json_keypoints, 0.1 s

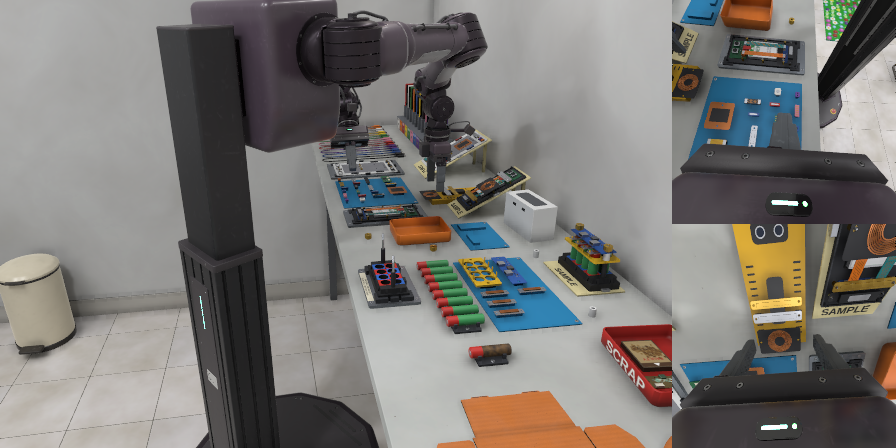R 552 -14 903, -1 0 -100, -55 -83 1, 83. L 425 189 934, -38 -57 -73, -83 56 0, 0. Base. Camera -562 -950 1391, 58 72 -39, 77 -64 -3
{"right": {"points": [553.4, -13.4, 1023.2, 580.5, 29.0, 902.8, 523.8, -56.7, 903.6]}, "left": {"points": [470.3, 257.2, 1021.5, 416.4, 194.5, 934.0, 433.0, 183.3, 934.1]}, "base": [0.0, 0.0, 0.000]}

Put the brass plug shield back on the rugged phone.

{"right": {"points": [588.0, -29.6, 1021.2, 615.8, 13.0, 901.0, 559.0, -72.8, 901.5]}, "left": {"points": [469.9, 256.9, 1021.0, 415.9, 194.3, 933.6, 432.5, 183.1, 933.6]}, "base": [-0.2, -0.2, 0.000]}
